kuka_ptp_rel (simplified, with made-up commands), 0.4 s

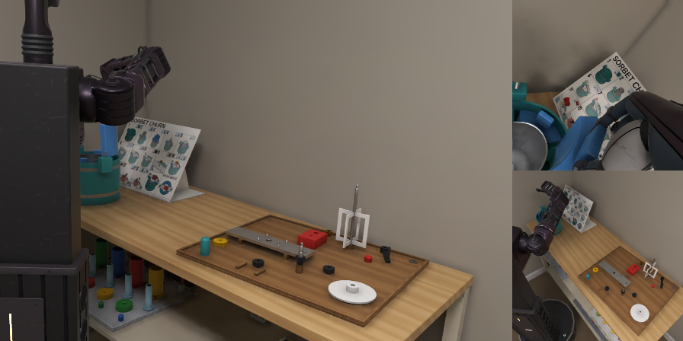R joints 109 15 -117 63 87 -53 64, 679 -46 302, 2 12 -99, 99 -14 0, 19, tips 16 16 104, 16 59 106, 5 38 52, -9 36 47, -18 35 43. Torso joints 736. Base. Camera -1111 -377 547, 97 -11 -22, -10 -99 7

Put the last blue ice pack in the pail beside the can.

PTP_REL {A1 -0.84, A2 -1.14, A3 -1.29, A4 0.18, A5 -2.23, A6 -0.10, A7 1.52}
GRIP(4.3)
